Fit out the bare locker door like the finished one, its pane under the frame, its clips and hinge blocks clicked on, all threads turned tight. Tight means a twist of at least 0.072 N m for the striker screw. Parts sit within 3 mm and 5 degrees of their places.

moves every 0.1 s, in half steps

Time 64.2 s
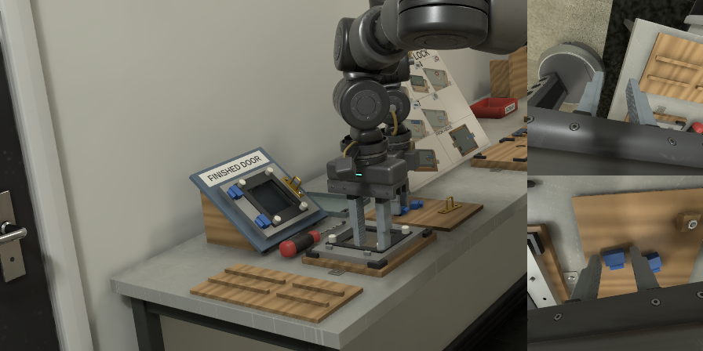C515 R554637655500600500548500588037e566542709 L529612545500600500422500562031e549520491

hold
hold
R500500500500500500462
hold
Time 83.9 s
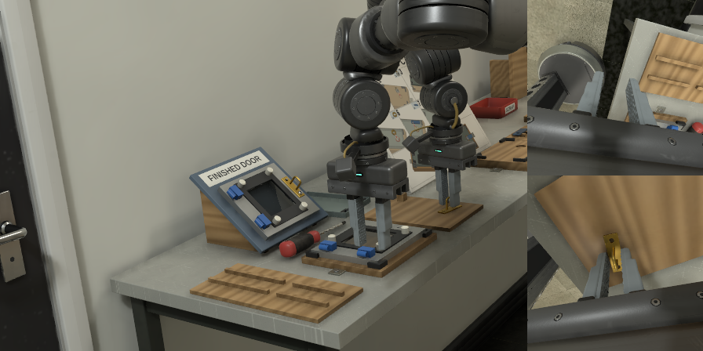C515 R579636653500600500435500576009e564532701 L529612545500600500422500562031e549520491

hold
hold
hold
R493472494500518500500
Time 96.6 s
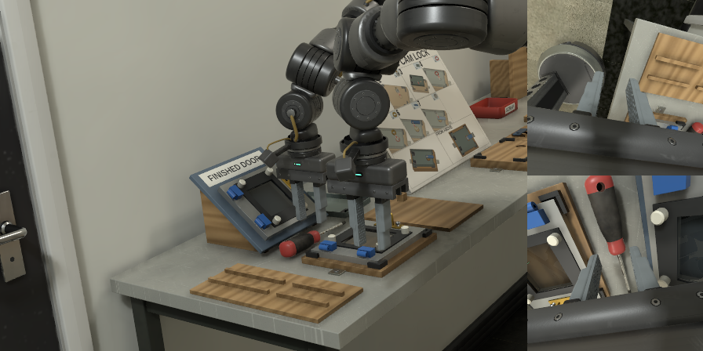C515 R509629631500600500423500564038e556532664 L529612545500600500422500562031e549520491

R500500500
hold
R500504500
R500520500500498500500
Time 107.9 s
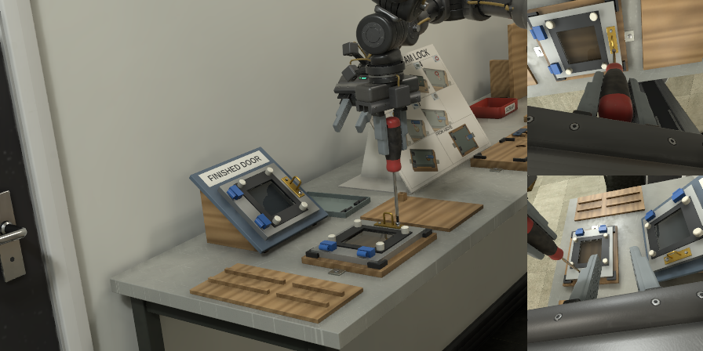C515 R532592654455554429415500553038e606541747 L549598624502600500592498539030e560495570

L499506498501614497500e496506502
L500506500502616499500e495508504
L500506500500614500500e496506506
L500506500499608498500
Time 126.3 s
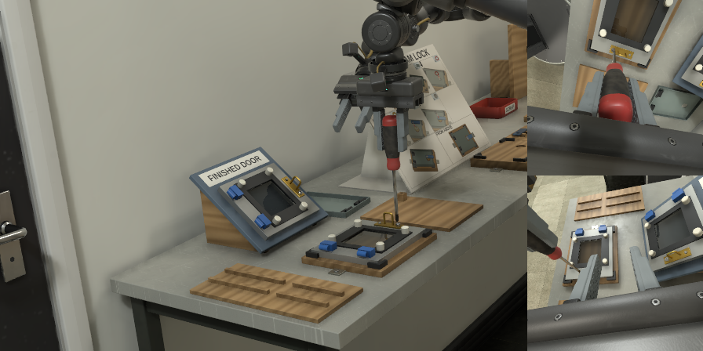C515 R531592654455554429415500553038e606541747 L549597624498600502411497546030e548509564

L502500499500384500500e506494508
L502500499500382500500e506494508
L502498499500384500500e505494507
L502498499502384499500e502498506
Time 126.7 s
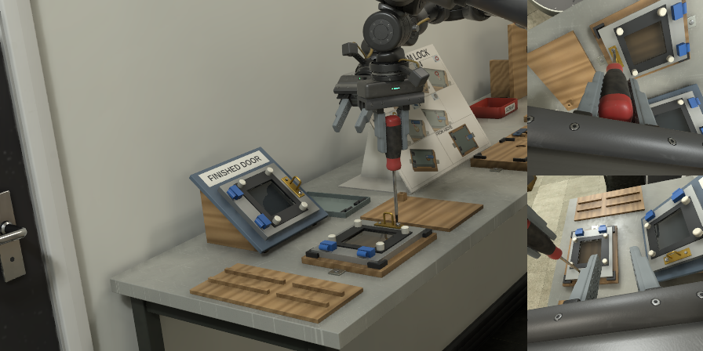C515 R531592654455554429415500553038e606541747 L549597624497600499407497464030e549509566

L500500500500392500500
L500506500500430500500
L500512500500482500500
L500510500500544500500e504494498
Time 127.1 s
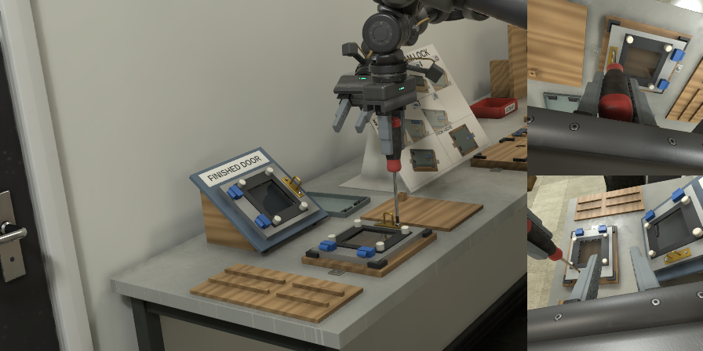C515 R531592654455554429415500553038e606541747 L549598625498600499435498424030e548510566

L499504498500592500500e510482498
L499504498500614500500
L499504498500618500500
L497504499500620500500
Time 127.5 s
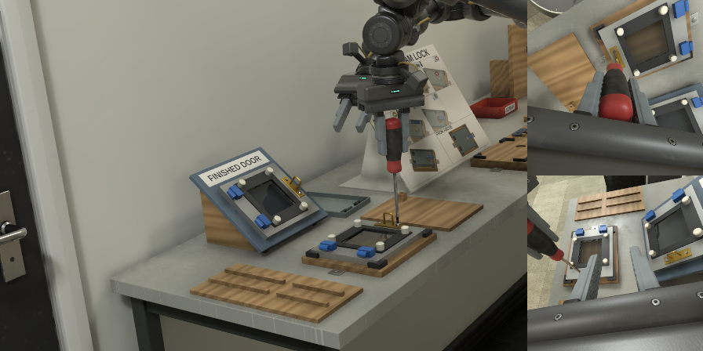C515 R532592654455554429415500553038e606541747 L549598624498600501401498487030e550507565

L498504501500620500500
L498504501501622502500
L500504500501620502500
L498504501501622502500e514478503
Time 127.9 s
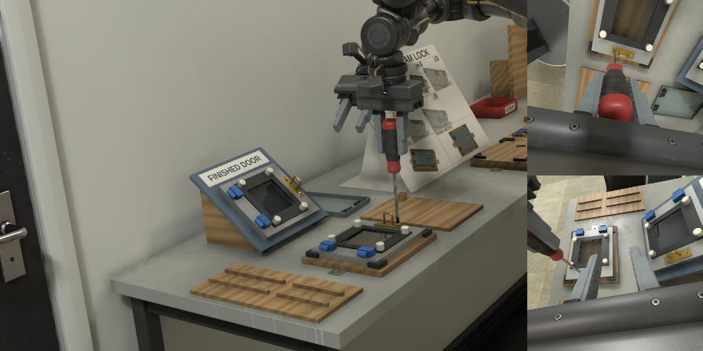C515 R532592654455554429415500553038e606541747 L549598624499600502426498568030e552504565

L499504503501620502500
L499504503501620502500
L501504502501620502500e517480510
L499504503502620499500
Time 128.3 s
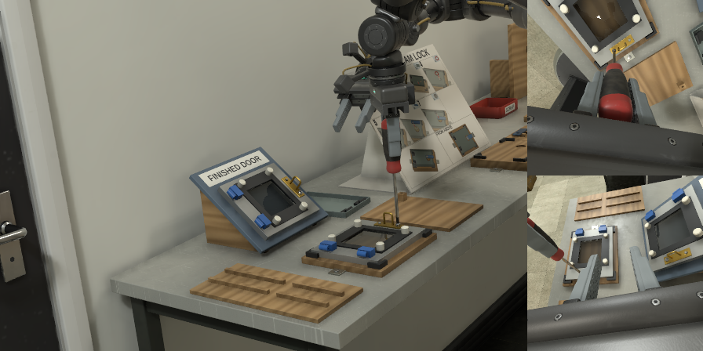C515 R531592654455554429415500553038e606541747 L549598624501600502503498600030e555499567

L501504502502620499500
L501504502502620499500e523480514
L501504502502622499500
L503504501500620500500e511494511
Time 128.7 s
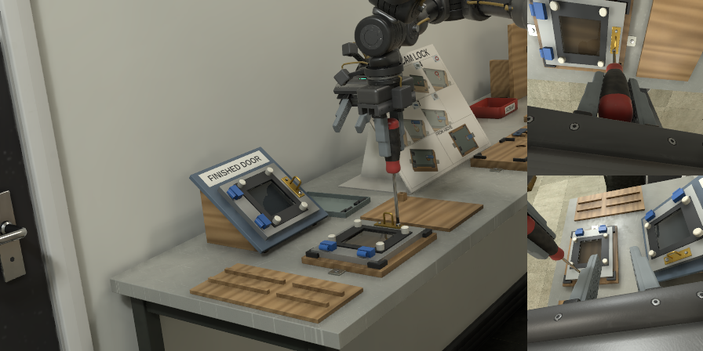C515 R531592654455554429415500553038e606541747 L549599624503600501579497562030e560495570

L503504501500620500500e500504506
L500504500502622499500e497504503
L500504500501622497500e497506503
L502504499501620497500e500504504
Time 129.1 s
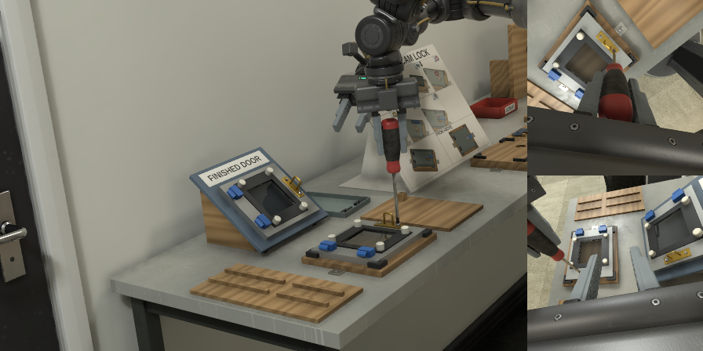C515 R531592654455554429415500553038e606541747 L549599625502600499598498480030e560495571

L502504499500612500500e496506502
L502504499500572500500
L502504499499528498500
hold
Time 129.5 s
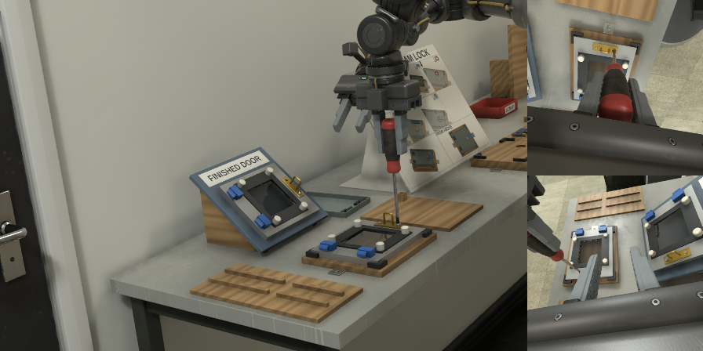C515 R531592654455554429415500553038e606541747 L549599625501600498575498433030e561495571

hold
L502496499500494500500
L502490499500480500500
L500490500501442497500
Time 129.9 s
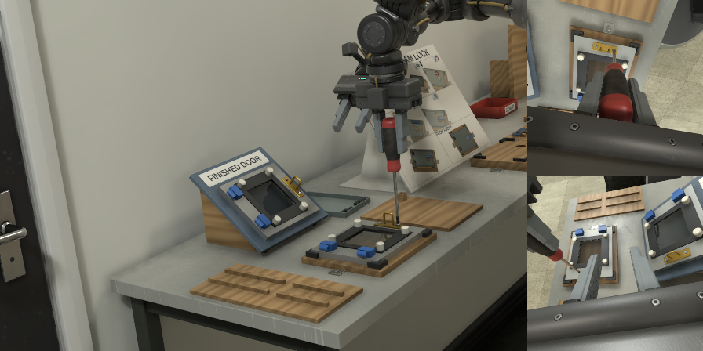C515 R531592654455554429415500553038e606541747 L549598625501600498579498438030e560495571

L500496500502406499500
L497500499500386500500
L499500498500384500500
L500498500500384500500
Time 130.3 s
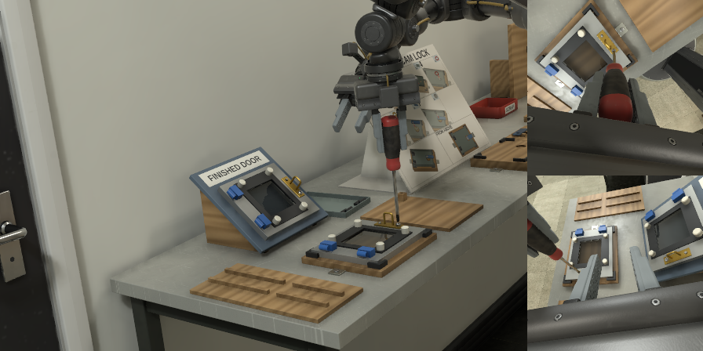C515 R531592654455554429415500553038e606541747 L549597625503600500600497509030e555500567

L500498500500384500500
L500500500500384500500
L499500498500384500500
L499500498500382500500e486520493
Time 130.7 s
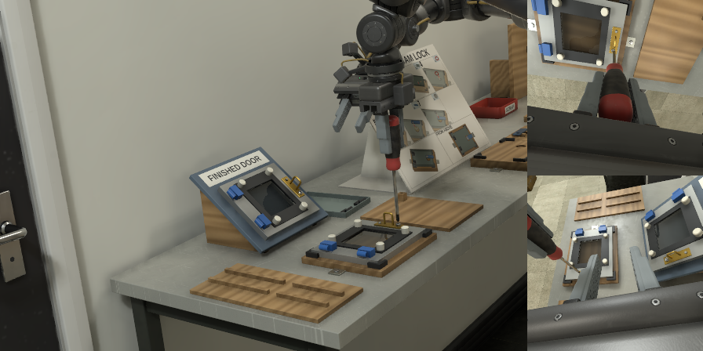C515 R531592654455554429415500553038e606541747 L549597625502600502559497581030e550505564

L500500500500384500500
L502500499500386500500
L502500499499384498500
L500500500500382500500e496508502
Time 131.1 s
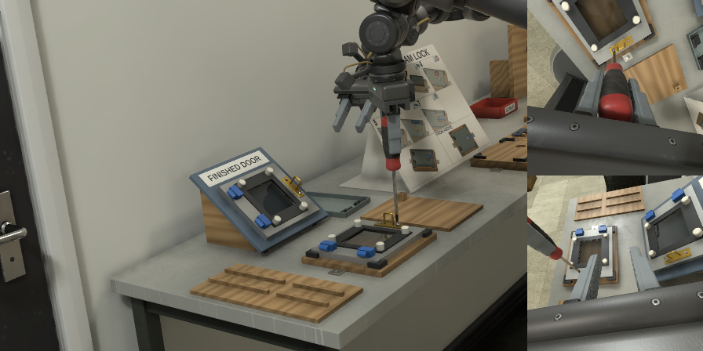C515 R531592654455554429415500553038e606541747 L549597625500600503477497597030e547510563

L499500498500384500500e504494505
L502498499500384500500e504496505
L504498498500384500500e505494507
L502500499500382500500e505496507
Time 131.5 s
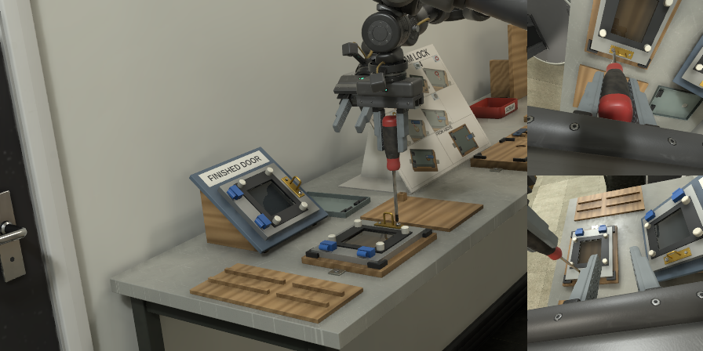C515 R531592654455554429415500553038e606541747 L549597624498600502412497547030e548509564

L500500500500384500500e508490508
L500500500500382500500
L502498499500384500500e505494507
L502500499500384500500e505496507
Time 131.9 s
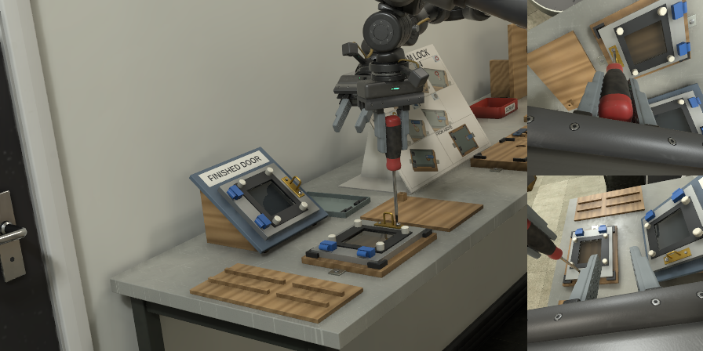C515 R531592654455554429415500553038e606541747 L549597624497600500407497464030e549509566

L500500500500392500500
L500506500502430499500
L500512500502480499500
L499510498500544500500
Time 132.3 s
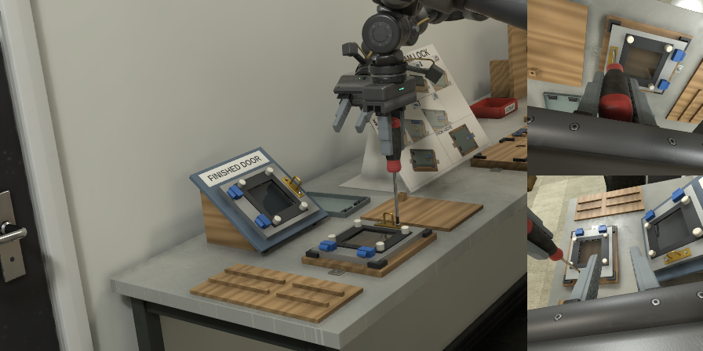C515 R531592654455554429415500553038e606541747 L549598624498600499436498423030e548511566

L499504498499592503500e511480500
L499504498499614503500
L497504499498618501500
L497504499498620501500
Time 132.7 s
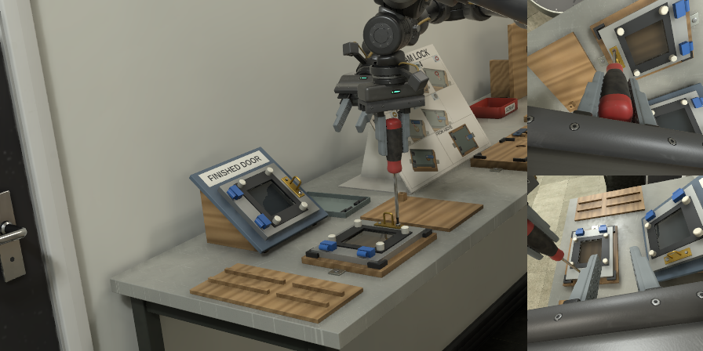C515 R532592654455554429415500553038e606541747 L550599624498600501401498487030e550507565

L497504499500622500500
L497504499501620502500
L498504501501620502500
L498504501501620502500e515478505
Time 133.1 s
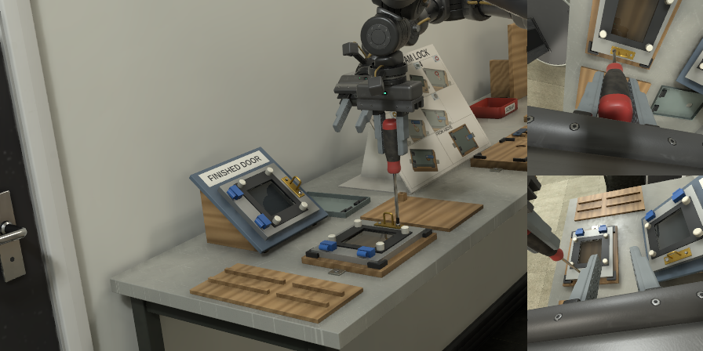C515 R532592654455554429415500553038e606541747 L549599624499600502426498567030e551504565

L498504501501620502500
L499504503501620502500
L499504503501622502500e517480510
L499504503501622502500
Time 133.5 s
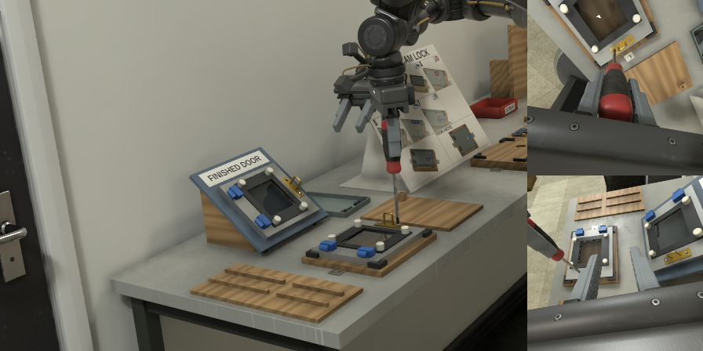C515 R531592654455554429415500553038e606541747 L549599624501600502504498600030e555499567

L501504502503620501500
L501504502502620499500e523480514
L501504502502620499500
L501504502500620500500e509494511
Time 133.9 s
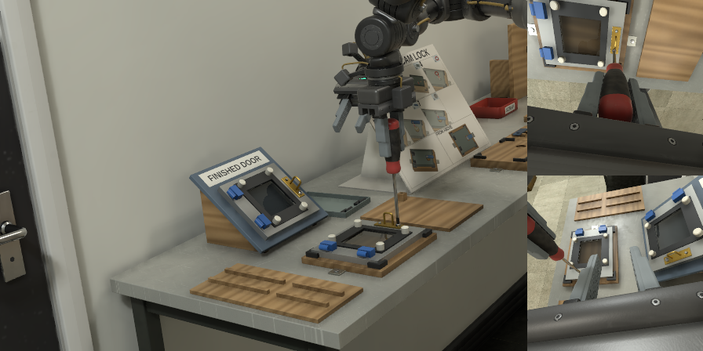C515 R531592654455554429415500553038e606542747 L549599624503600501578498562030e560495569

L501504502500622500500e499504507
L501504502502620499500
L502504499502620499500e501502502
L502504499502622499500e499504503
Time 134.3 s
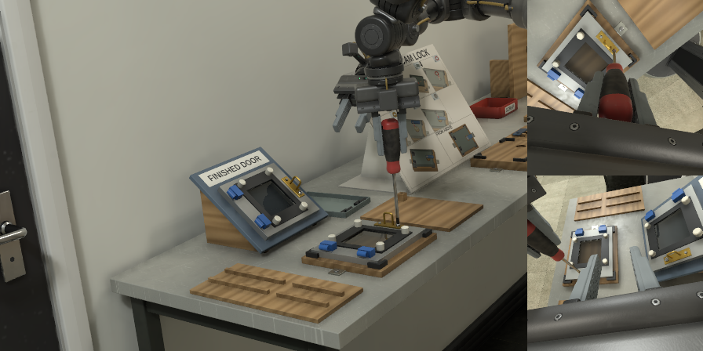C515 R531592654455554429415500553038e606541747 L549599625502600499598498481030e561495571

L502504499499614498500e499504503
L500504500499572498500
hold
L502504499500506500500
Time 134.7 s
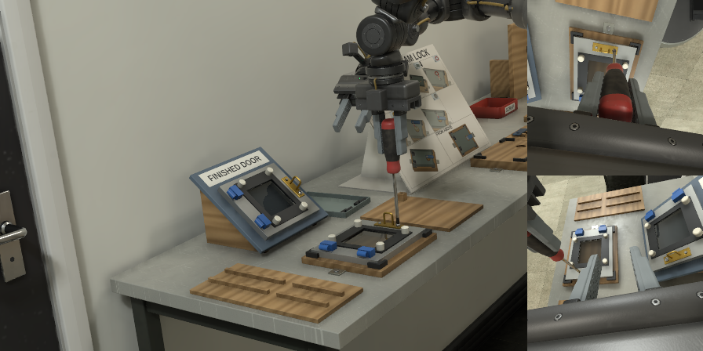C515 R531592654455554429415500553038e606541747 L549599625501600498575498433030e561495572

hold
hold
L500496500499494498500
L500490500499478498500
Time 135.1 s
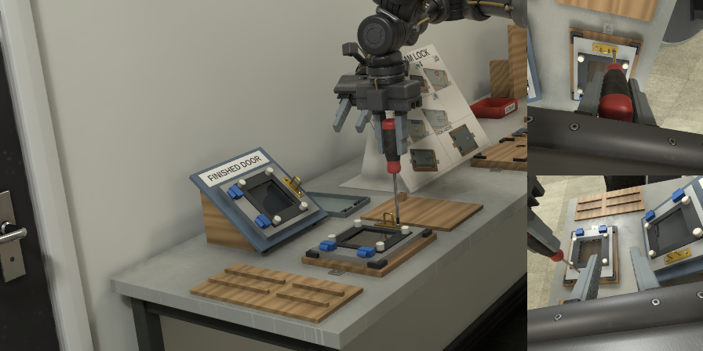C515 R531592654455554429415500553038e606541747 L549599625501600498575498434030e561495572

L500490500500442500500
L499496498500406500500
L499498498502388499500
L500500500500384500500
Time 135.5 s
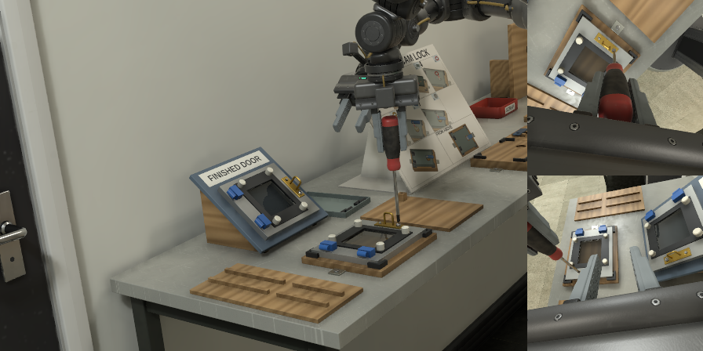C515 R531592654455554429415500553038e606541747 L549597625503600499599497487030e557498568

L500500500500382500500
L500500500500384500500
L500498500500384500500e482520488
L499500498500384500500
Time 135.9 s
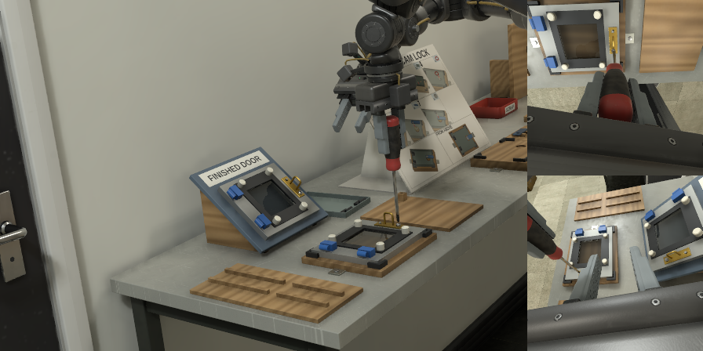C515 R531592654455554429415500553038e606541747 L549597625503600502574497567030e552503565

L501500497500384500500
L500500500500384500500
L500500500498384501500e488518498
L502500499498382501500
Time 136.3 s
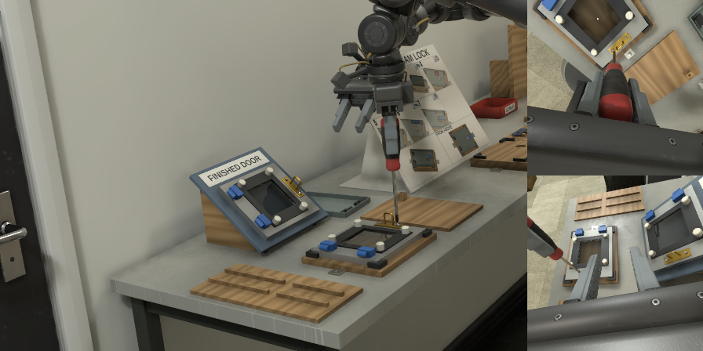C515 R531592654455554429415500553038e606541747 L549597624501600503499497600030e548508563

L502498499500384500500
L501500497500384500500e500502500
L499500498500382500500e504496505
L500498500500382500500e507492506
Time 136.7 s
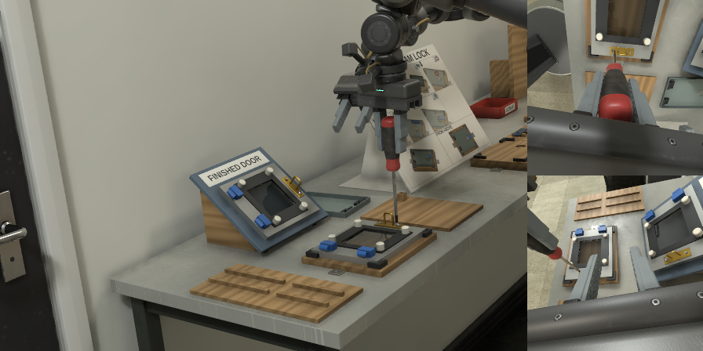C515 R531592654455554429415500553038e606541747 L549597624498600502423497564030e548510564

L502500499500384500500e505496507
L502500499500384500500e503498507
L502500499500384500500e505496507
L500498500500382500500
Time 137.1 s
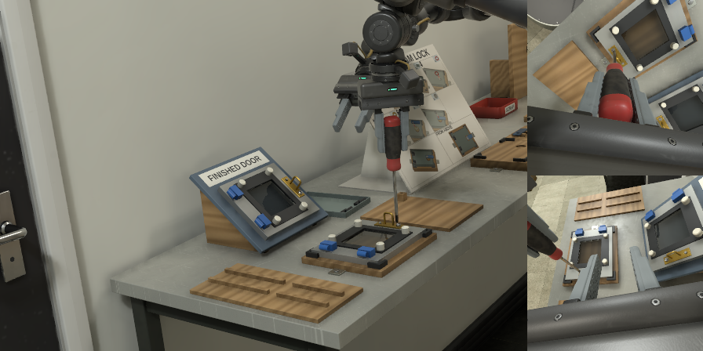C515 R531592654455554429415500553038e606541747 L549597624497600500401497485030e549509565

L500498500500384500500e500504504
L500500500502392499500e504496505
L502508499500432500500
L502512499500480500500
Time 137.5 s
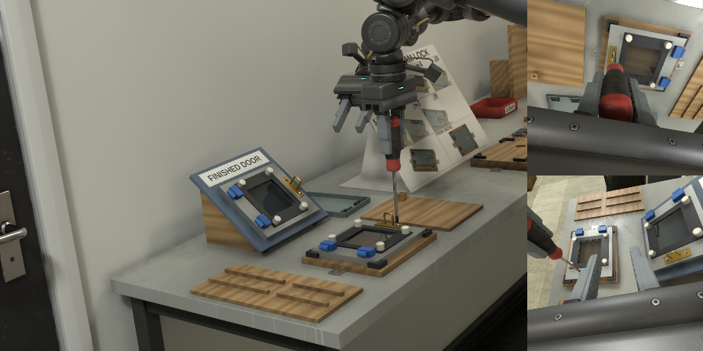C515 R531592654455554429415500553038e606542747 L549598624498600498435497424030e549509566

L500508500500542500500
L499504498500592500500
L499504498501614502500
L497504499501618502500
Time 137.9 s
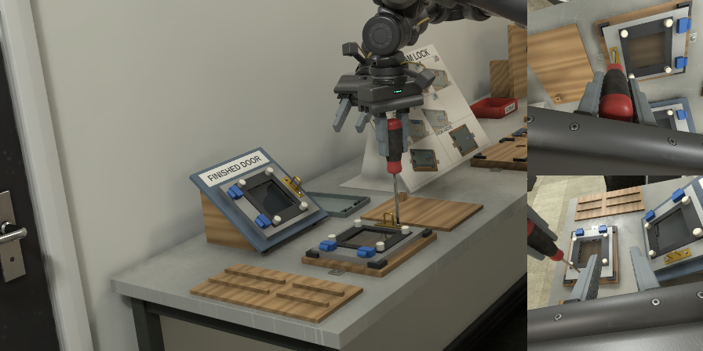C515 R531592654455554429415500553038e606542747 L550599624498600500406498467030e549508566

L498504501500618500500
L498504501498622501500
L498504501501620502500e514476503
L498504501501620502500
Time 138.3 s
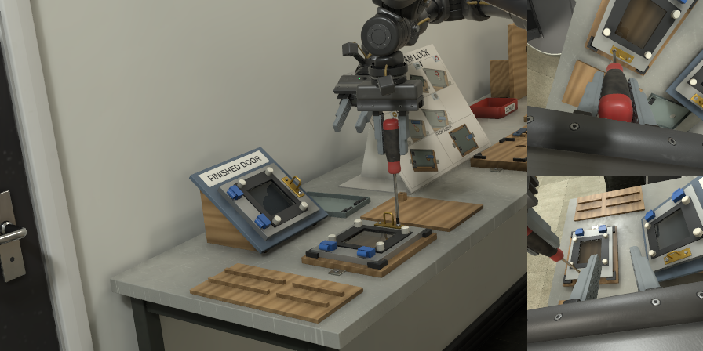C515 R531592654455554429415500553038e606541747 L549599624499600502414498550030e552504565

L498504501501618502500
L498504501501620502500
L498504501501620502500e518478506
L499504503503620501500
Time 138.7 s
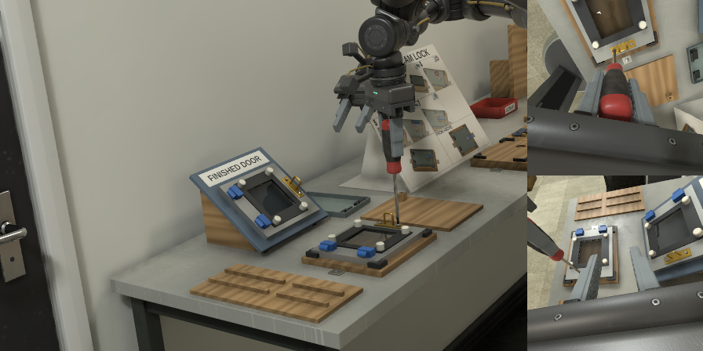C515 R531592654455554429415500553038e606541747 L549599624501600502482498598030e555500566

L499504503503620501500
L501504502500622500500e521480515
L501504502500620500500
L501504502502620499500e514492512
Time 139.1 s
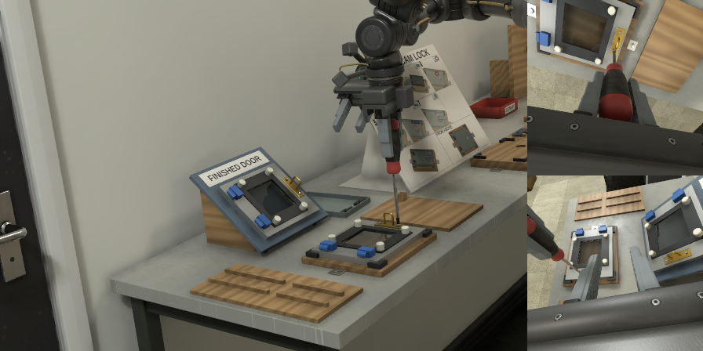C515 R531592654455554429415500553038e606541747 L549599624502600501564498577030e559495569

L501504502502618499500e508498508
L503504501502620499500e500502506
L503504501502620499500e495506504
L502504499500622500500e500504506
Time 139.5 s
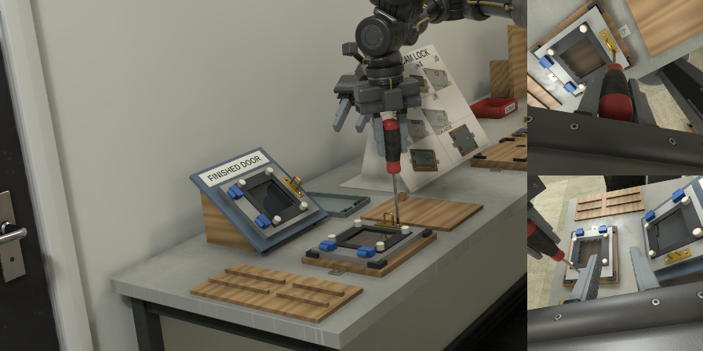C515 R531592654455554429415500553038e606541747 L549599625502600499600498502030e560495571

L500504500500620500500e500506504
L500504500499614498500e497506503
L500504500499574498500
L499504498500532500500
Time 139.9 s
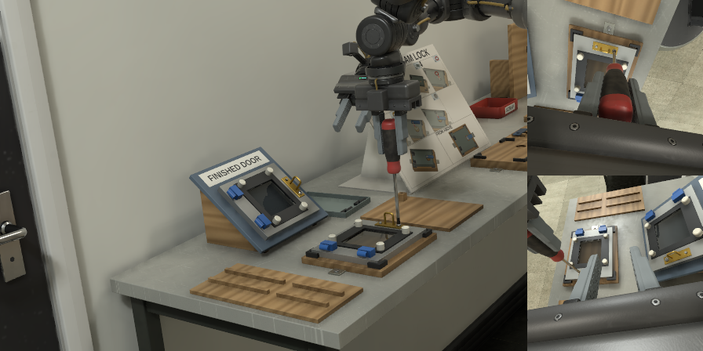C515 R531592654455554429415500553038e606541747 L549599625502600498577497436030e560496571

hold
hold
L500502500500494500500
L500498500500484500500
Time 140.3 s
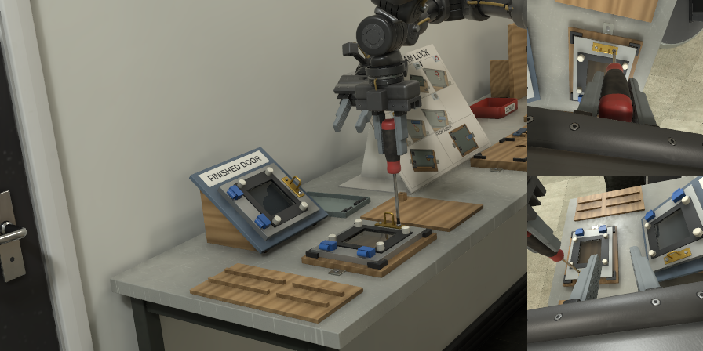C515 R531592654455554429415500553038e606541747 L549599625502600498576497435030e560496571

L500490500500486500500
L502480499
L503462497
L504450494502496499500
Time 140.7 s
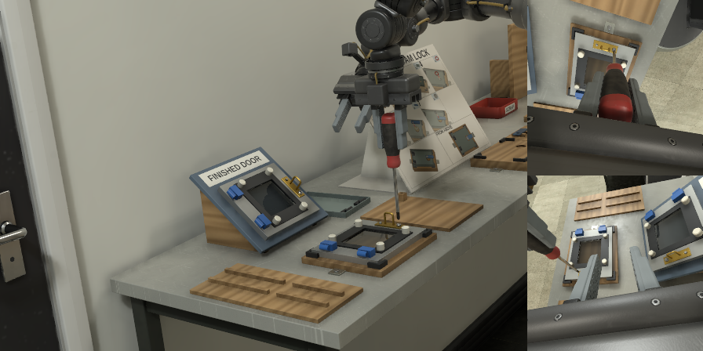C515 R531592654455554429415500553038e606541747 L550595624502600498580497440030e561493570

L495456493506478498500
L483472490509456492500
L463484490515434485500
L448488490517420480500
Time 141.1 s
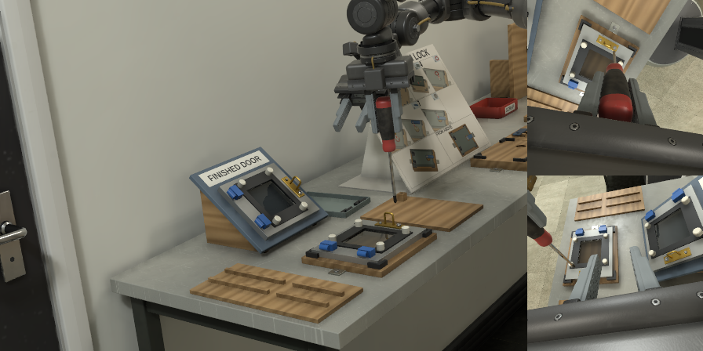C515 R532592654455554429415500553038e606541747 L546588623507600506594496466030e557493560

L440494493517414473500
R500500494 L439500493515410470500
R496500469 L439506495511410465500
R492500440 L439510495508412462500
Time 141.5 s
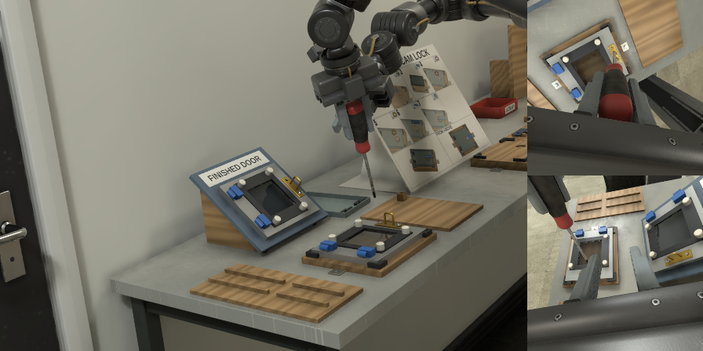C515 R531592651455554429415500553038e604541746 L533587622518595525593475528030e546505545

R486500417 L443516494507418460500
R484500407e423490446 L449518491505426461500
R488498414 L464518491503442466500
R492498436 L480514493502458473500
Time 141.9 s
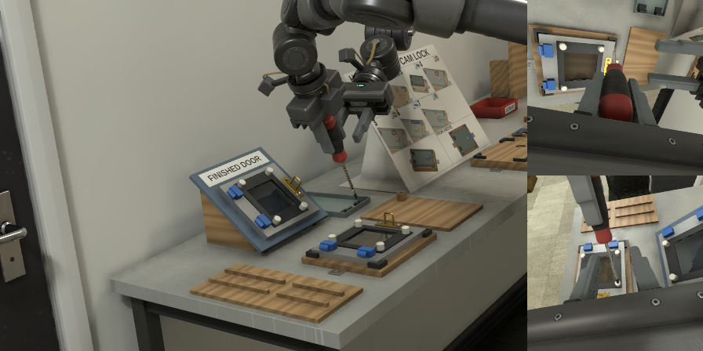C515 R528592633455554429415500553038e589540736 L522591620527587541555451568030e539519537

R499498466 L493508499500478485500
hold
hold
R501500502 L501498502501500502500
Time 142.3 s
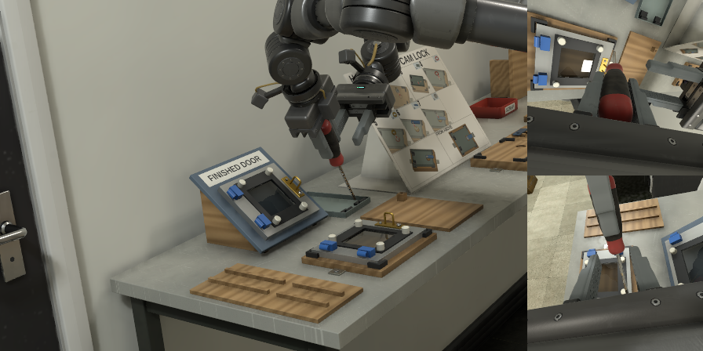C515 R528592629455554429415500553038e586540733 L521592620528585543545448573030e538522535

hold
hold
hold
hold
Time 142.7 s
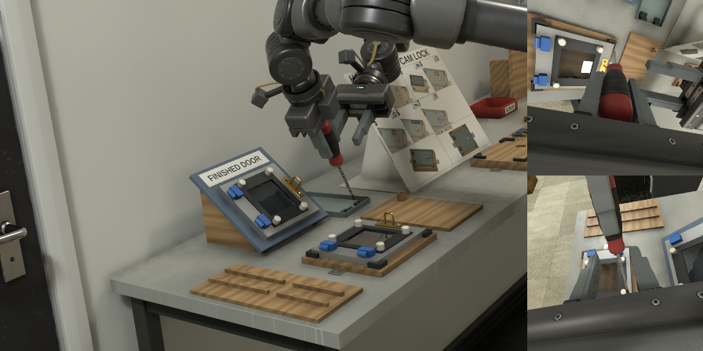C515 R527592629455554429415500553038e586540733 L521592620528585544545448572030e538522535

hold
L503498501
hold
hold
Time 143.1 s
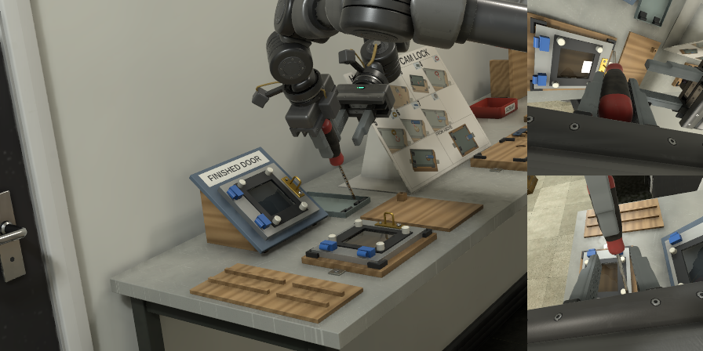C515 R527592629455554429415500553038e586540733 L522592620528585544545448572030e538522535

hold
R492508486
R482516473502500499500
R477520466 L499500498
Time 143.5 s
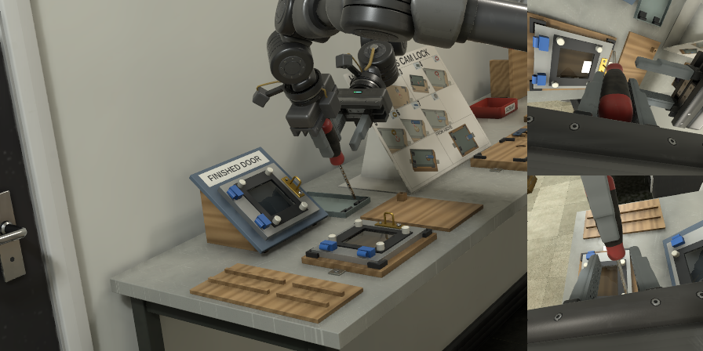C515 R525594626455555429415500553038e583541731 L522592620528586544545448572030e538522535

R480522469
R486518478
R492512486
R497506493
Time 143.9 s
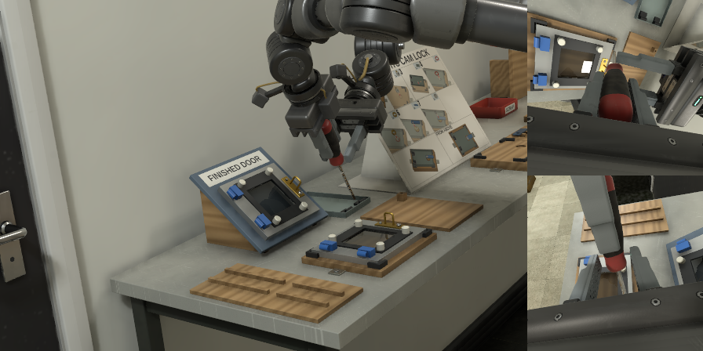C515 R522598621455555429415500553038e578543726 L522592620528585544545448572030e538522535

R498502496
hold
hold
R500500500500500500462
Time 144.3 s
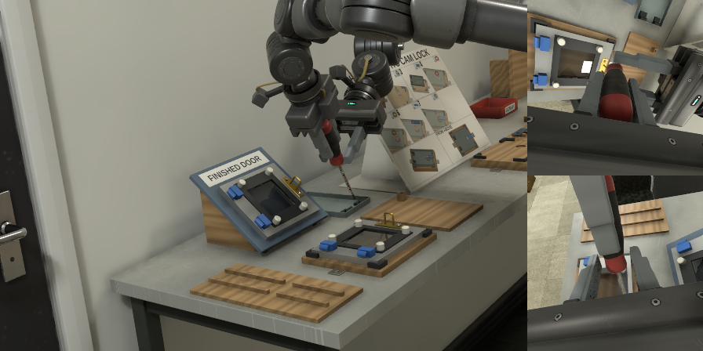C515 R522598621455555429415500553038e578544726 L521592620528585544545448572030e538522535

hold
hold
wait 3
L502500499500500500518
hold
